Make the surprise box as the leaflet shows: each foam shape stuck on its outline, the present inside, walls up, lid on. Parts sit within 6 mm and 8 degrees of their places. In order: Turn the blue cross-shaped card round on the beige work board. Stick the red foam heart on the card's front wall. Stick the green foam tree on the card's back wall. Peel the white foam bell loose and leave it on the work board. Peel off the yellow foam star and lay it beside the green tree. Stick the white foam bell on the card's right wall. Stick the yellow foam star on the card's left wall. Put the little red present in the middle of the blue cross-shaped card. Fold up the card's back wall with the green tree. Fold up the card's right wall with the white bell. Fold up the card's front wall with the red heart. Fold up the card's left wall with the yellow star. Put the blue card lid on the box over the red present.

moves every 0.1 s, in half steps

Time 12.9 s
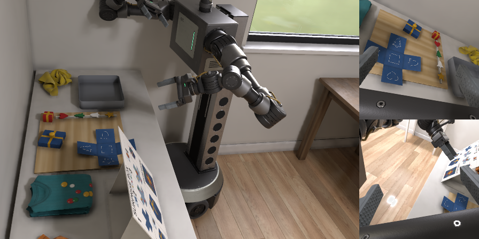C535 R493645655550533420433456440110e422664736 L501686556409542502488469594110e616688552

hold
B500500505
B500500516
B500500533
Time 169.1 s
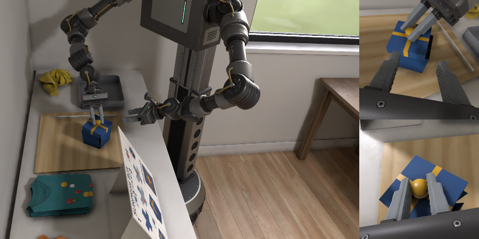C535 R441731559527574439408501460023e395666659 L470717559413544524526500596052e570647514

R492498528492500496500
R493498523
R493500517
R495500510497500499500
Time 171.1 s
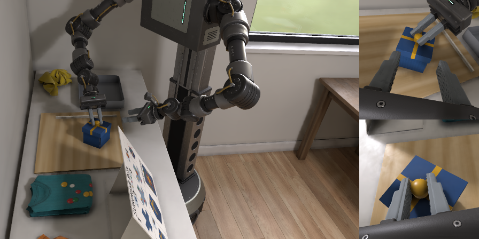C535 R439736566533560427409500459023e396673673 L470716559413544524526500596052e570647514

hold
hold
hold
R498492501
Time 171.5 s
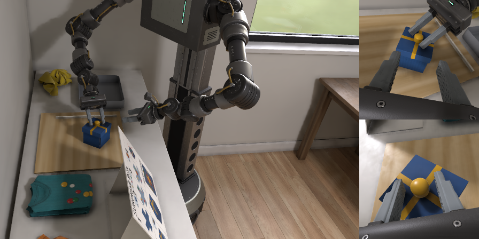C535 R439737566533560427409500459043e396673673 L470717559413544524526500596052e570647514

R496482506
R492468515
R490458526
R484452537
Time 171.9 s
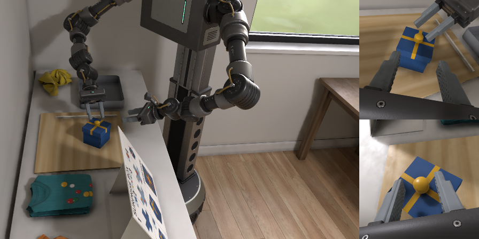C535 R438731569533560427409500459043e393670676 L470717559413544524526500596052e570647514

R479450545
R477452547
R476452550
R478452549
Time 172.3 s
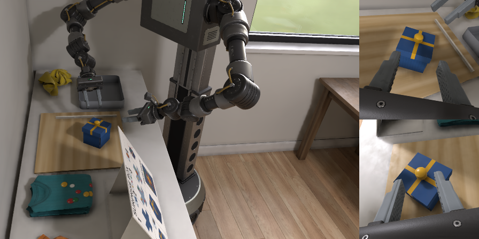C535 R432720580532560427409500460043e387664686 L470716559413544524526500596052e570647514

R478452549
R483462539
R492480520
hold
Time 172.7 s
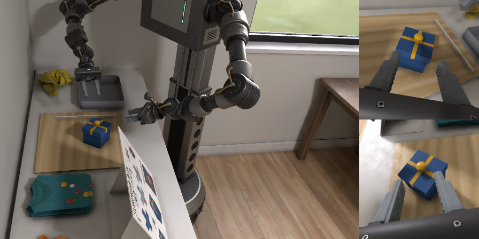C535 R430713586533560427409500459043e384658694 L470716559413544524526500596052e570647514

hold
hold
hold
hold
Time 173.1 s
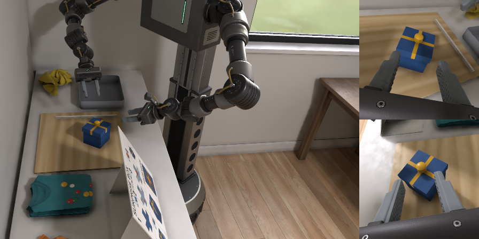C535 R430714586533560427409500459043e384658694 L470717559413544524526500596052e570647514

hold
hold
hold
hold
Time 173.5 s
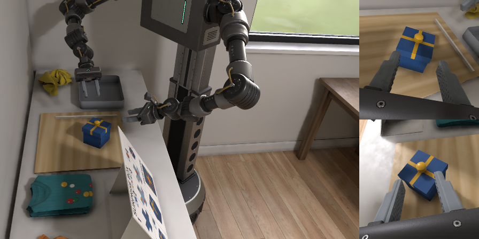C535 R430714586533560427409500459043e384658694 L470717559413544524526500596052e570647514

hold
hold
hold
hold
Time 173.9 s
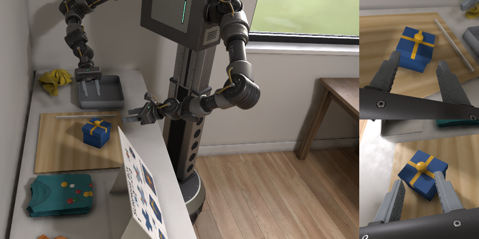C535 R430714586533560427409500459043e384658694 L470716559413544524526500596052e570647514

done
